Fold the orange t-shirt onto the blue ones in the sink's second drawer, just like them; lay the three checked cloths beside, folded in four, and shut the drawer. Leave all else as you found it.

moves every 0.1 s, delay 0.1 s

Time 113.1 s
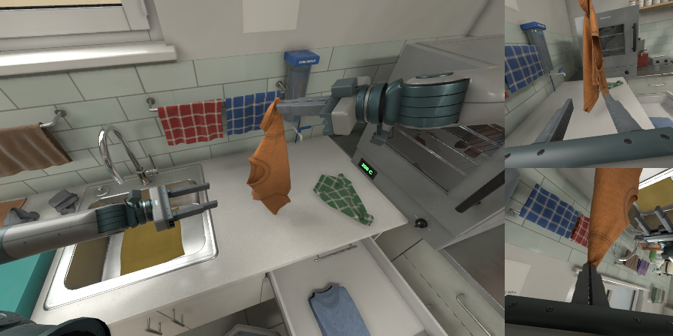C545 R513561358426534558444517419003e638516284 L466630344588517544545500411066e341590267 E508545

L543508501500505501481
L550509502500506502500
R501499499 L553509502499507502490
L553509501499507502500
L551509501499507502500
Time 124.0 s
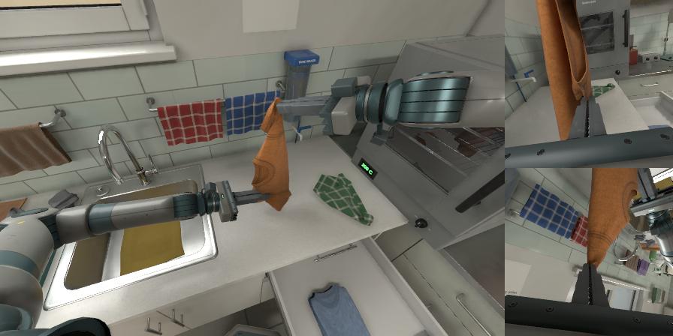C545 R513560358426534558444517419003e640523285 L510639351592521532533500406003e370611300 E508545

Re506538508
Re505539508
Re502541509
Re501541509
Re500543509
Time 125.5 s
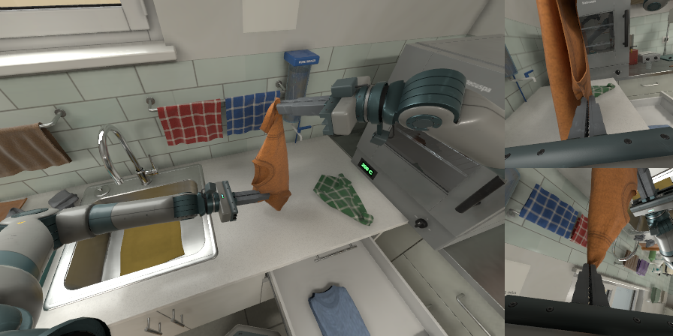C545 R513561357426534558444517419003e637571295 L510639351592521532533500406003e370611300 E508545

hold
hold
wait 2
Re502492499
Re507479496
Re511468493
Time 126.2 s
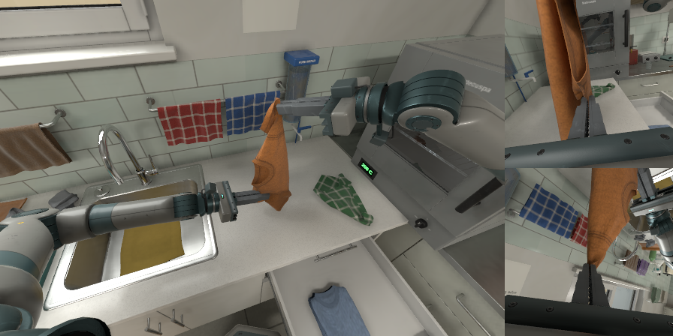C545 R513561357426534558444517419003e637572295 L510639351592521532533500406003e370611300 E508545

R500499498e511462492
Re511460491
Re509459491 Le502499502
Re507458491
Re504458492
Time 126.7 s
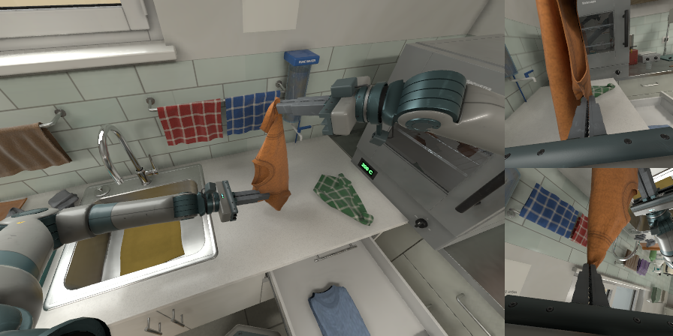C545 R513561358426534558444517419003e641558292 L510639351592521532533500406003e370611300 E508545

Re503460492
Re500460493
Re500463493
Re499463493
Re496464494
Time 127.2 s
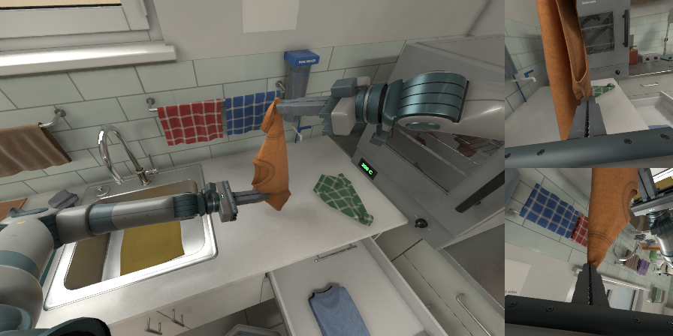C545 R513561357426534558444517419003e642543289 L510639351592521532533500406003e370611300 E508545

Re496465494
Re495466494
Re493467495
Re493469495
Re492470496
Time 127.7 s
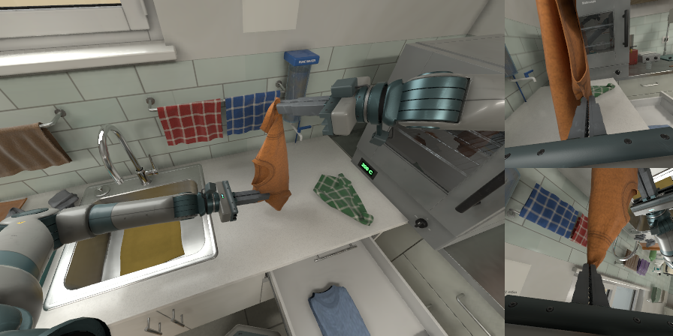C545 R513561357426534558444517419003e641529286 L510639351592521532533500406003e370611300 E508545

Re492472496
R501499499e492474496 L499498499
R505500500499500499500e494477494 L496495499501500502500
R511500503499500498500e495480492 L491489499501499504500
R519501507498501496500 L485482499502498506500
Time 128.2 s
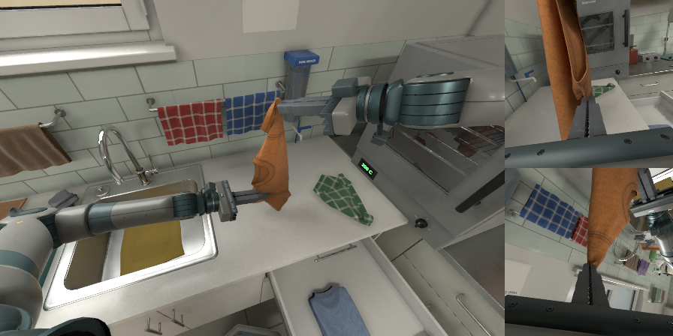C545 R513561358426534558444517419003e639519284 L510639352592521532533500406003e369611300 E508545

R527501511498501495500 L479476499502496508500e482469504
R532501513498502495500 L474471499503496510500e480462504
R535501514498502494500 L472469499503495510500e479459504
R536502514498502494500 L471468499503495511500e480458503
R536502514498501494500 L472468499503495511500
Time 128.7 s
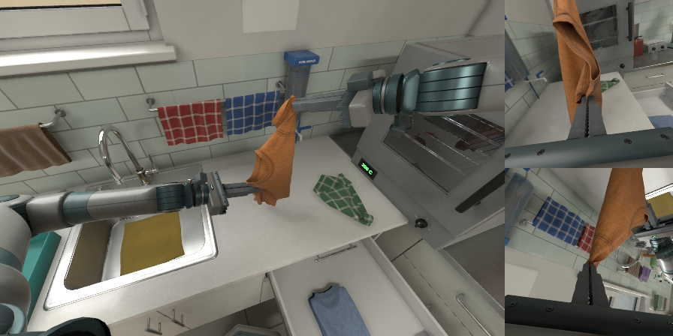C545 R524562363429541558444518419003e638508277 L501629352587531538538508408003e362599301 E508545

R535504515498501494500 L473467500503496511500
R533506515498502494500 L476467501502496511500
R529509513498502495500 L480469502502496510500
R524511511498501496500e492491502 L485471503502496509500
R521514510498501496500e497500505 L489472503501497509500
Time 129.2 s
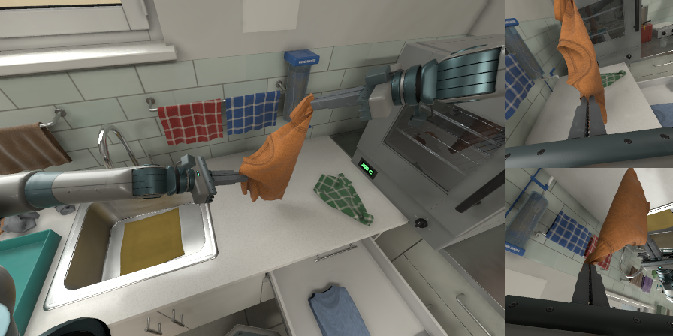C545 R537564369433547558444520419003e633495272 L491616352579542544541516410003e356583302 E508545

R521518511497501496500e501508508 L492468505501496510500
R522522513497501495500e503512511 L492465507501496511500
R524525514497501495500 L493462507502496512500
R524526514497501495500 L492460507502496513500
R525526514497501495500e502515513 L492459507502495513500
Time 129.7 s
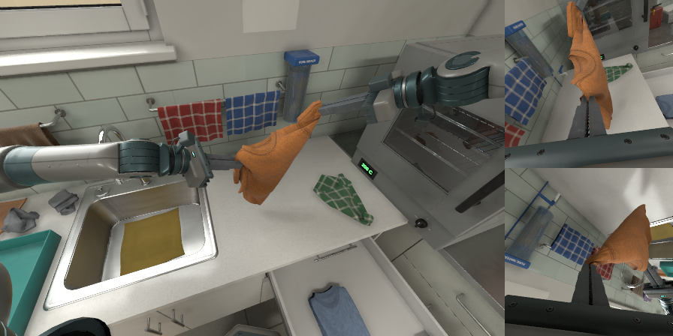C545 R546572374437553556445520419003e633498274 L487604355570551549543524413003e356571306 E508545

R524526513497501495500e502516513 L492459507502495513500
R524525514497501495500 L492459507501495512500
R523525514497501495500 L492460507501496512500
R520521512498501495500 L493465506501496510500
R516517509498500496500 L494472504501497509500
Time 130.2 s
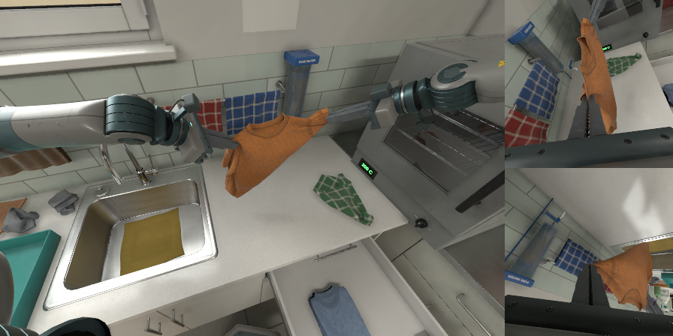C545 R555583381441559555445520419003e634503278 L484588359557561554544533416003e361556313 E508545

R510510505 L495482502
hold
L498495499
hold
hold
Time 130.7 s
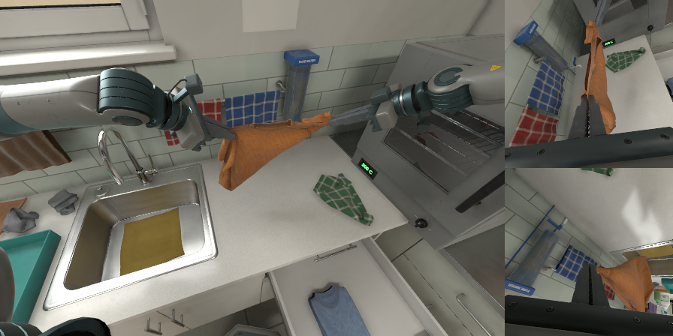C545 R558586383442562553446520418003e633505280 L483582360552565556543536417003e364550316 E508545

hold
hold
hold
hold
hold
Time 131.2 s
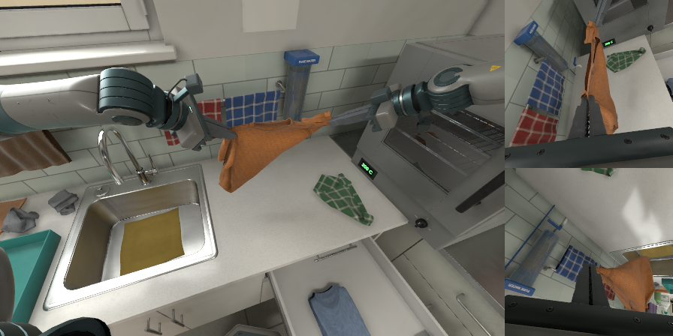C545 R558586383442562553446520418003e633505280 L483582360552565556543536417003e364550316 E508545

hold
hold
hold
hold
hold
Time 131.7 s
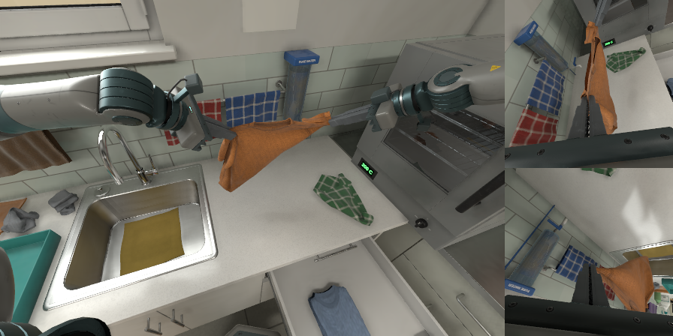C545 R558586383442562553446520418003e633504280 L483582360552565556543536417003e364550316 E508545

hold
hold
R501499499499502501500
R503499500497504503500e503506502
R505499500495506505500
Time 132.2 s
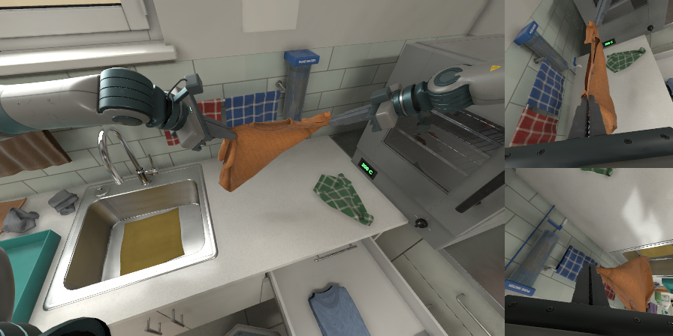C545 R558586383442562554445519419003e633504280 L483582360552565556543536417003e364550316 E508545

R508499501493508507500
R509499501492509508500
R509499502492510508500
R508499501493509507500
R506499501495507505500
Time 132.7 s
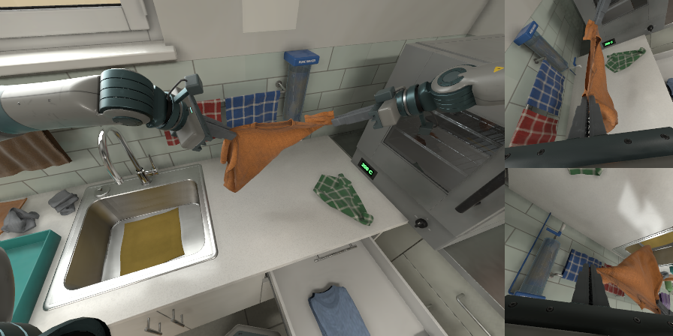C545 R561587384442562554435506424003e635506279 L483582360552565556543536417003e364550316 E508545

hold
hold
R502499499499501500500
hold
hold
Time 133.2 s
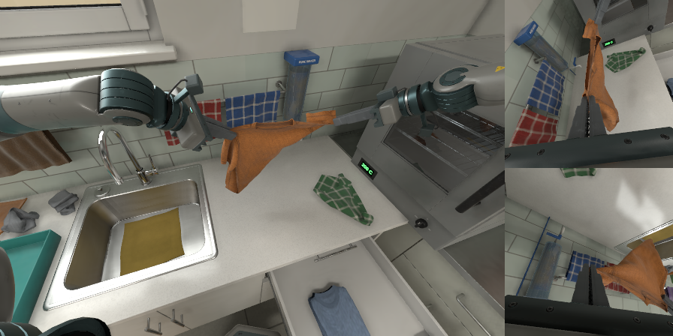C545 R562587384442562554432500427003e635506279 L483582360552565556543536417003e364550316 E508545

hold
hold
hold
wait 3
R502498499500501500500
R503498500500502501500
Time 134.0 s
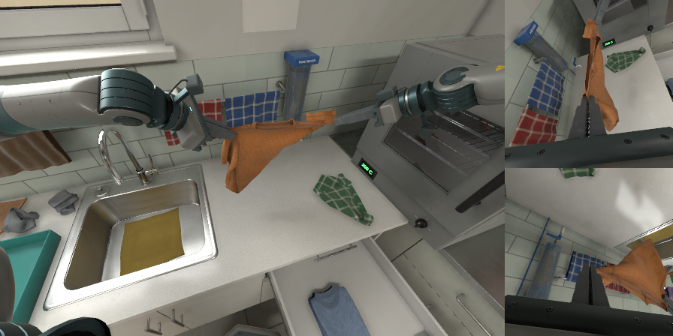C545 R562587384443562554432500427003e635506279 L483582360552565556543536417003e364550316 E508545

R505499500499503502500
R507499501498503503500
R508499501497504503500e504508501
R508499501496504503500e503507501
R508499501496505503500e502505501
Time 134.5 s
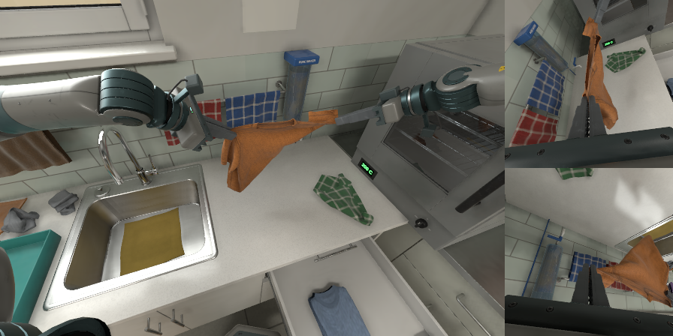C545 R564586384442561554429495430003e636507279 L483582360552565556543536417003e364550316 E508545

R509499501496505503500e502504501
R509499501496505503500e502504501
R509499501497504503500e501503502
R507499501498504503500
R506499501
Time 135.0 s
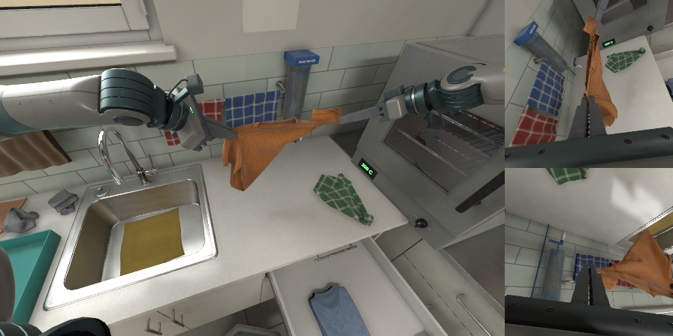C545 R566586385442561554426488434003e637508278 L483582360552565556543536417003e364550316 E508545

hold
hold
R502499499500501499500
hold
hold
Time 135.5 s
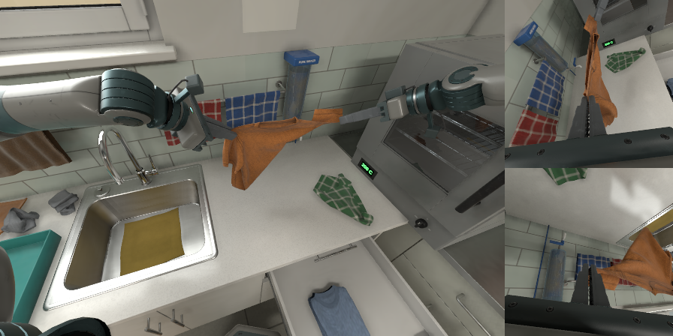C545 R567586385442561554425486435004e637509278 L483582360552565556543536417003e364550316 E508545

hold
R496498498502500499500 L499500498501499499500
R489496495503498498500e499502503 L499501499501500498500
R479493491505497497500 L500505498501500497500
R472490488507496496500 L501509498500500496500
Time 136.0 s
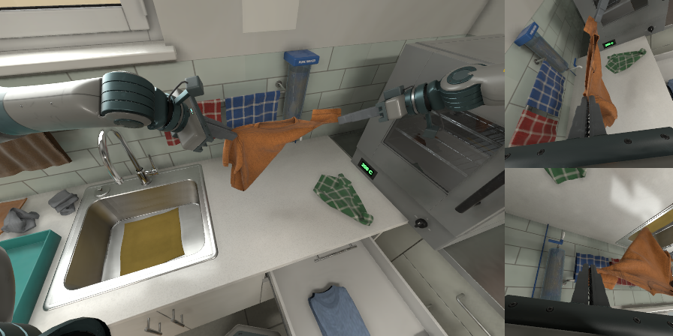C545 R566586385442561554426487435003e637509278 L483583360553564556544536418003e364550316 E508545

R468485486508495497500 L503516496500501494500
R468482484508495498500 L504522494500503491500
R470478483508495499500 L505530492499504489500
R473476483507495499500 L507535490499504489500e485532485
R474474483507495499500 L508538489499504488500
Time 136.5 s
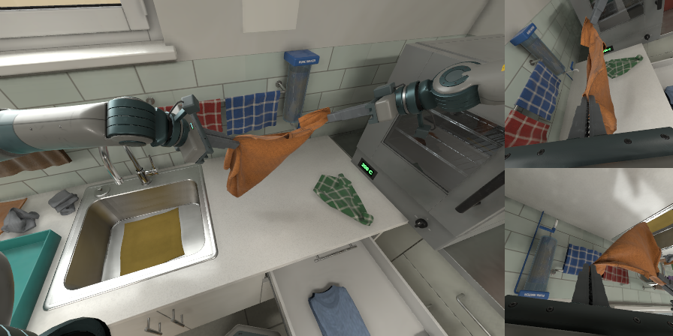C545 R554580379440557556430497429002e636504277 L485591359561558554545531416003e361558313 E508545

R476474483507495500500 L508539488499505488500
R476474483508495500500 L508539488498505488500
R476474482508495500500 L507539488498505489500
R476474482508495500500 L508539488498505489500
R475475482507495500500 L509539489499504488500
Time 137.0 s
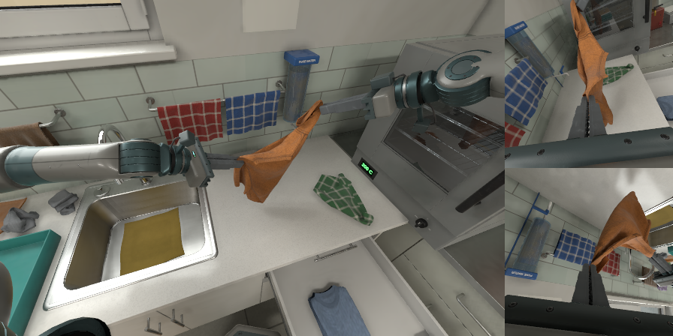C545 R545571374437552558434504425002e634499273 L488605355571550549544523413003e357571306 E508545

R473479483507495500500 L511538491499504488500
R471483483507495501500 L515537492498505488500
R468487483507495502500 L520534494498505489500
R465491482506496503500 L524533495497505489500
R463494482506496503500 L528532496497505489500
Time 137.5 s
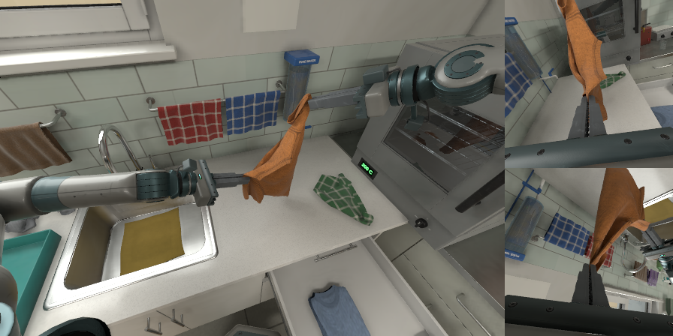C545 R533563367433545558439511421002e633496272 L494621352582537543541513410003e357586301 E508545

R462496482506496503500 L528531496497505488500
R461496482506496503500 L528531496497505488500
R462496482506496503500e490505519 L527530497497505488500
R467496484505497503500e492505518 L524526497498505490500
R475497487505497503500e494506515 L519521498498504493500
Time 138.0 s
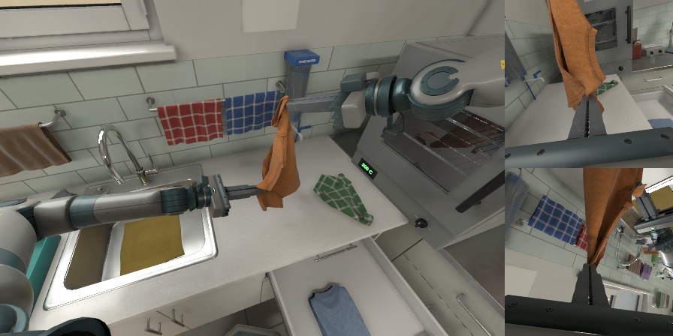C545 R518561360428538558443515419002e628494277 L505634351590525535535504407003e364602300 E508545

R485498491e496504511 L513512498499502496500
R492498494e498504507 L507506498
Re500504504
hold
R500499498
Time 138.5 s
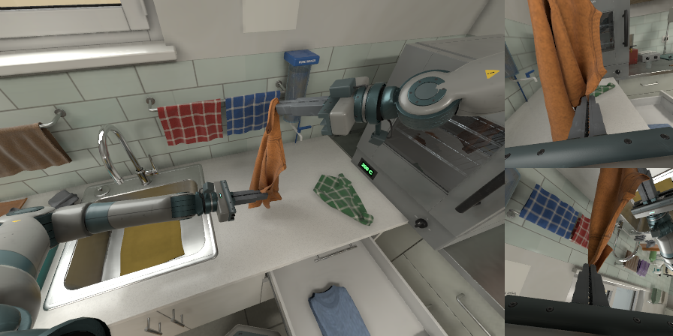C545 R513561358426535558444517419002e625495280 L509638351592521533533501406003e368609300 E508545

hold
hold
hold
L500499499500500499513
hold
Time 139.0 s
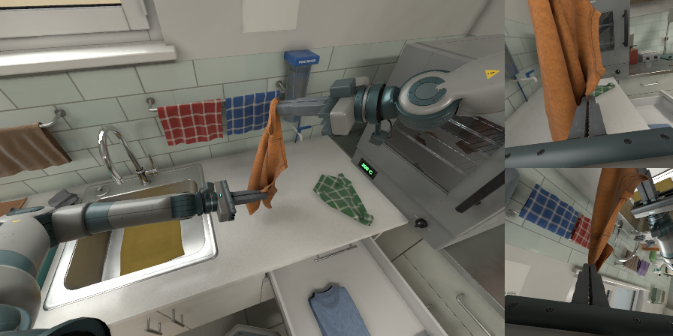C545 R513561358426535558444517419002e626495280 L509638351592521533533501406003e368609300 E508545

hold
L500499498500500500500
hold
hold
hold
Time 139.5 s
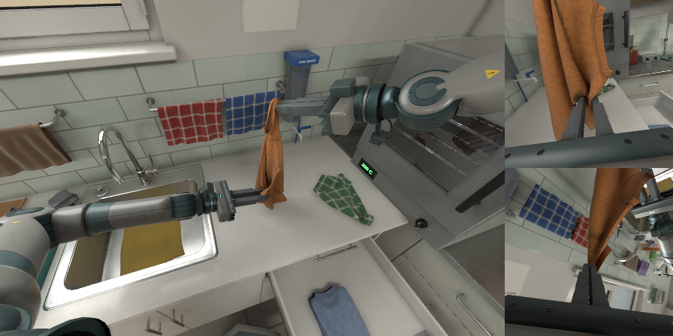C545 R513561358426535558444517419002e626495280 L509638351592520533533500406016e368610300 E508545

hold
hold
hold
hold
hold
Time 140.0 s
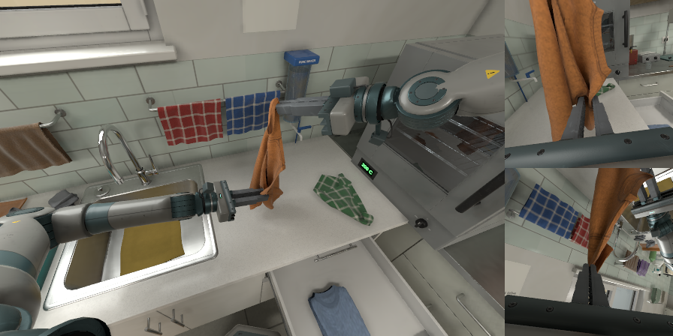C545 R513561358426535558444517419002e626495280 L509638351592521533533500406016e368610300 E508545

hold
hold
hold
hold
hold
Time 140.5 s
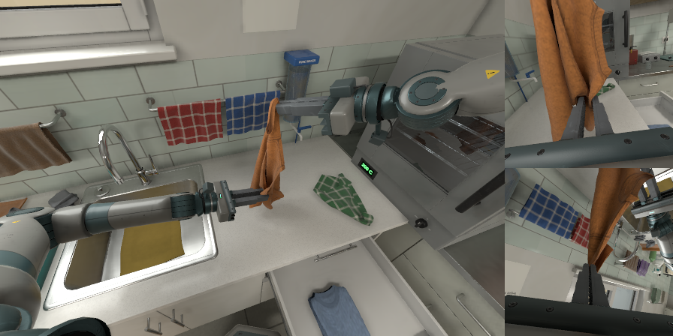C545 R513561358426535558444517419002e626495280 L509638351592521533533500406016e368610300 E508545

hold
hold
hold
hold
hold
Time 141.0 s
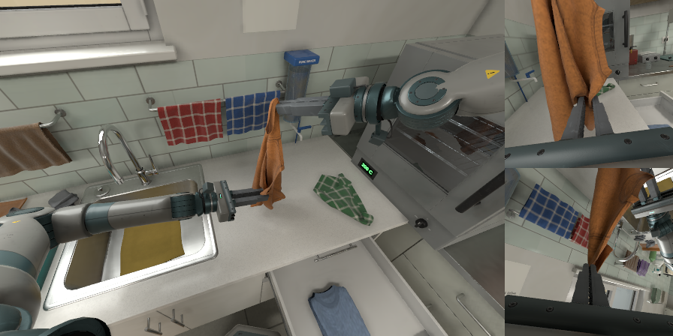C545 R513561358426535558444517419002e626495280 L509638351592521533533500406016e368610300 E508545

hold
hold
hold
hold
hold
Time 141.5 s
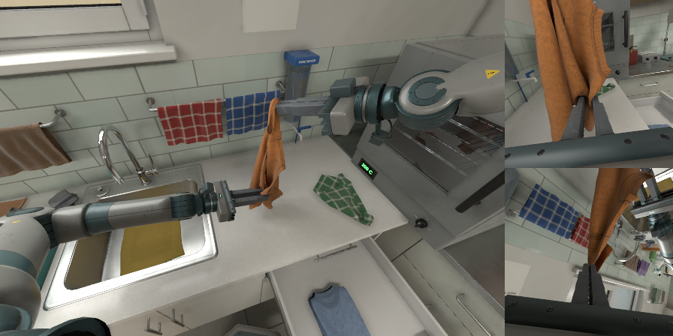C545 R513561358426535558444517419002e626495280 L509638351592521533533500406016e368610300 E508545

hold
hold
hold
hold
hold
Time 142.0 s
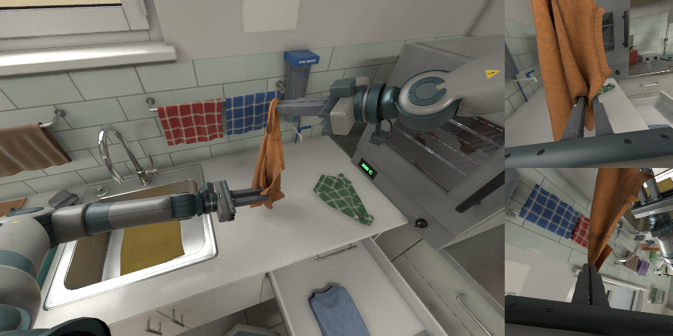C545 R513561358426535558444517419002e626495280 L509638351592521533533500406016e368610300 E508545

hold
hold
hold
hold
hold
hold
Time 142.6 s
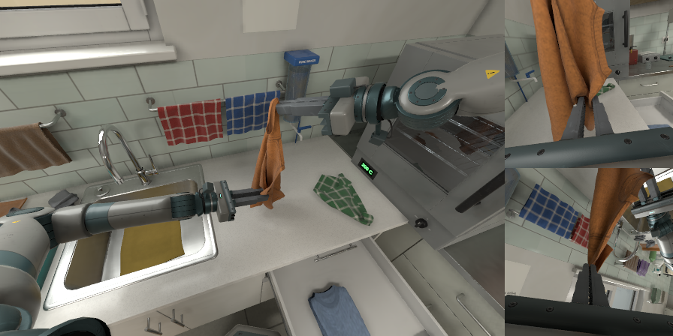C545 R513561358426535558444517419002e626495280 L509638351592521533533500406016e368610300 E508545

hold
hold
hold
hold
hold
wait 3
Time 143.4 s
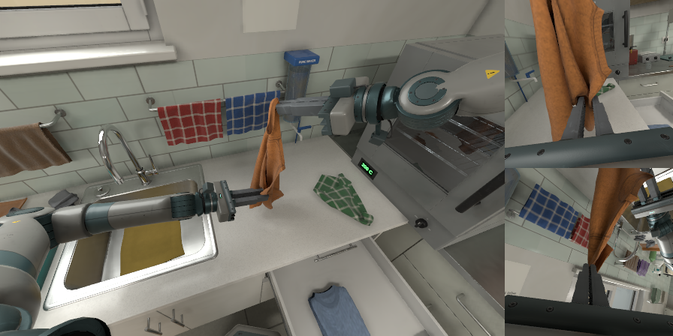C545 R513561358426535558444517419002e626495280 L509638351592521533533500406016e368610300 E508545

hold
hold
hold
hold
L500499499500500500512
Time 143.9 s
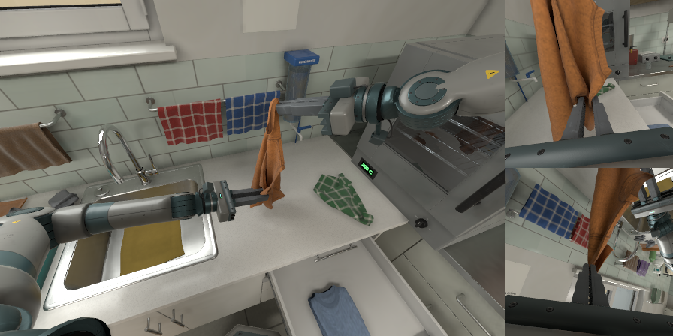C545 R513561358426535558444517419002e626495280 L509638351592521533533500406016e368610300 E508545

L497498498
L493498497500500500512
L489497495
L486496494
L486496494
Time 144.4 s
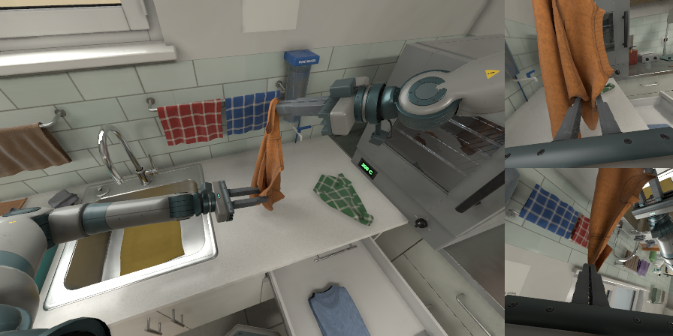C545 R513561358426535558444517419002e626495280 L507638351592521532533500406030e367609299 E508545

L489497495
hold
L497498497
hold
hold
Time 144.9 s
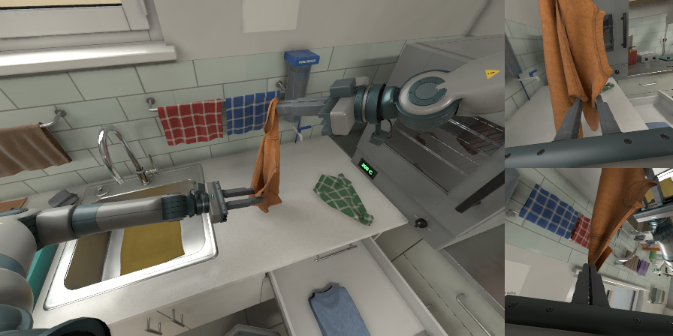C545 R513561358426535558444517419002e626495281 L503637349592521533533500406030e364606297 E508545

hold
hold
hold
hold
hold
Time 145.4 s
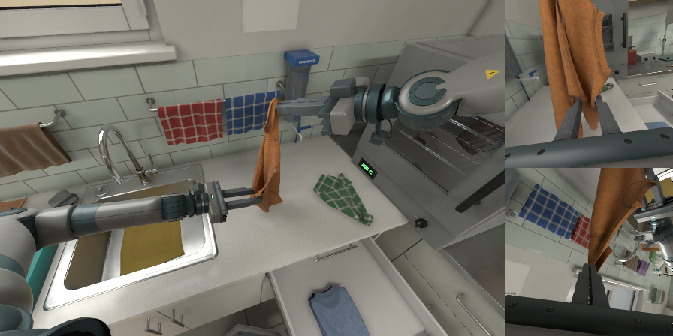C545 R513561358426535558444517419002e626495281 L503637349592521532533500406030e363606297 E508545

hold
hold
hold
hold
hold
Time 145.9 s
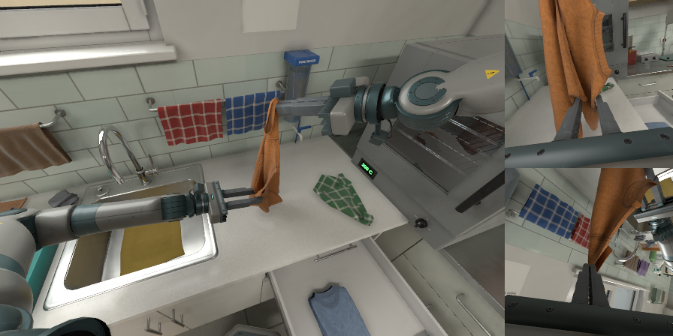C545 R513561358426535558444517419002e626495281 L503637349592521532533500406030e363606297 E508545

hold
L501499496500500500490
L501499493500500500490
L501499490500500500490
L501499489500500500490
L501499489500500500491
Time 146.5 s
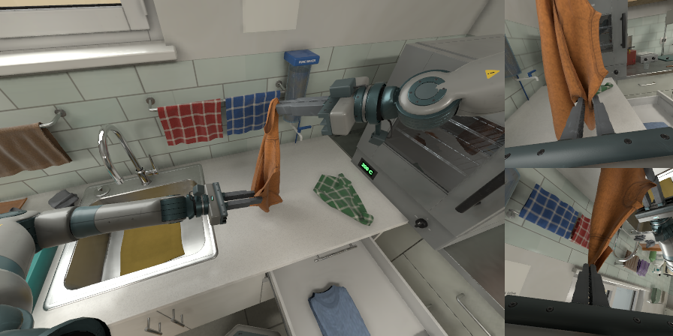C545 R513561358426535558444517419002e626495280 L503637347592521532533500406010e363607296 E508545

L502499490500500500495
hold
hold
hold
hold
hold
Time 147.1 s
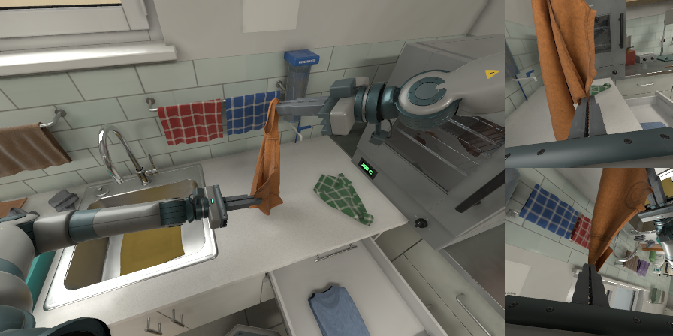C545 R513561358426535558444517419002e626495281 L504637345592521532533500406004e363608294 E508545

hold
R507500501498501500500 L496494499501499502500
R515501505496502500500 L491488499502498504500
R526502509494504500500 L484479501503497508500
R535502513492505500500 L479473501503496511500
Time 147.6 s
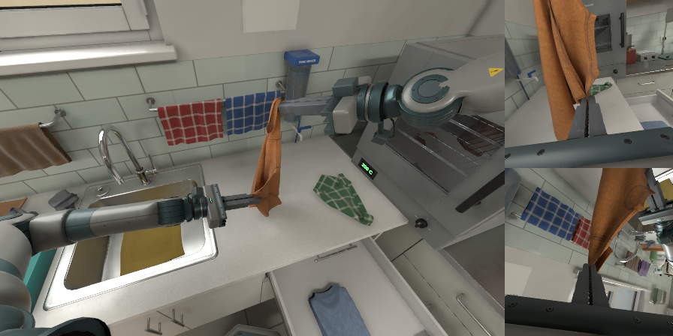C545 R515562359427536558443515419002e627495280 L502635345591523534534502406004e362607294 E508545

R541503515491506500500 L475468502503495512500
R544503516490506500500 L474466502503495513500
R544505516489506500500 L474465503503494513500
R542507517489506500500 L475464504504494513500
R539511517489507501500 L479462506503495513500e492456511
